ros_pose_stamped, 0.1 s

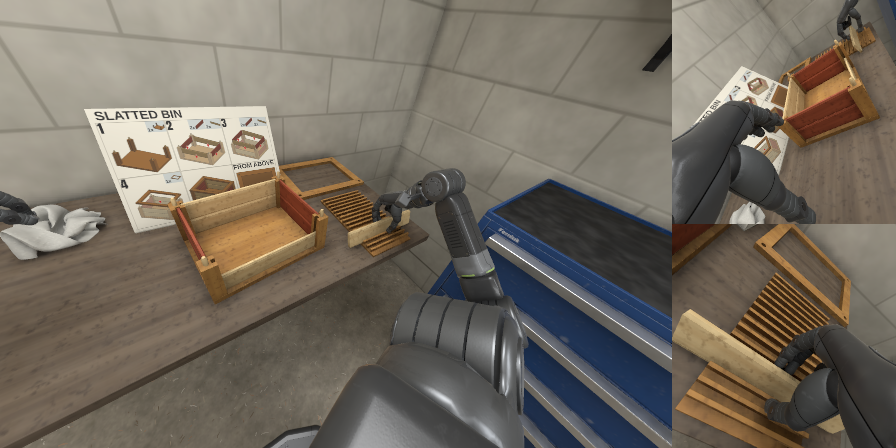R 263 -610 51, 0 0 -100, 94 -34 0, 37, tips 15 22 125, 24 73 126, 7 74 125, -10 41 66, -22 39 59. L 578 21 213, 1 -35 -94, -2 94 -35, 96, tips 15 12 123, 21 -106 124, 4 -106 125, -13 -107 122, -28 -104 102. Base. Head -54 36. Camera 123 -74 476, 37 -66 -65, -80 -58 13
right_pose: {position: {x: 0.2627, y: -0.6102, z: 0.0509}, orientation: {x: 0.819, y: 0.573, z: 0.001, w: 0.001}}
right_gripper: {position: 0.0368}
right_thumb: {thumb_x: 0.0151, thumb_y: 0.0218, thumb_z: 0.1247}
right_index: {index_x: 0.0236, index_y: 0.0733, index_z: 0.1256}
right_middle: {middle_x: 0.0065, middle_y: 0.0739, middle_z: 0.1252}
right_ring: {ring_x: -0.0100, ring_y: 0.0406, ring_z: 0.0658}
right_little: {little_x: -0.0215, little_y: 0.0387, little_z: 0.0594}
left_pose: {position: {x: 0.5779, y: 0.0212, z: 0.2129}, orientation: {x: -0.011, y: 0.984, z: -0.179, w: 0.002}}
left_gripper: {position: 0.0960}
left_thumb: {thumb_x: 0.0151, thumb_y: 0.0120, thumb_z: 0.1231}
left_index: {index_x: 0.0211, index_y: -0.1057, index_z: 0.1242}
left_middle: {middle_x: 0.0040, middle_y: -0.1062, middle_z: 0.1253}
left_ring: {ring_x: -0.0125, ring_y: -0.1069, ring_z: 0.1216}
left_little: {little_x: -0.0281, little_y: -0.1044, little_z: 0.1022}
base: {forward: 0.0000, left: 0.0000, turn_left: 0.000}
head: {pan: -0.951, tilt: 0.620}

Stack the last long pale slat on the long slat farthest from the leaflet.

right_pose: {position: {x: 0.2627, y: -0.6102, z: 0.0510}, orientation: {x: 0.819, y: 0.573, z: 0.001, w: 0.001}}
right_gripper: {position: 0.0280}
right_thumb: {thumb_x: 0.0151, thumb_y: 0.0268, thumb_z: 0.1247}
right_index: {index_x: 0.0236, index_y: 0.0673, index_z: 0.1256}
right_middle: {middle_x: 0.0065, middle_y: 0.0689, middle_z: 0.1252}
right_ring: {ring_x: -0.0100, ring_y: 0.0405, ring_z: 0.0655}
right_little: {little_x: -0.0211, little_y: 0.0392, little_z: 0.0592}
left_pose: {position: {x: 0.5779, y: 0.0211, z: 0.2129}, orientation: {x: -0.011, y: 0.984, z: -0.179, w: 0.002}}
base: {forward: 0.0002, left: 0.0002, turn_left: 0.000}
head: {pan: -0.949, tilt: 0.620}
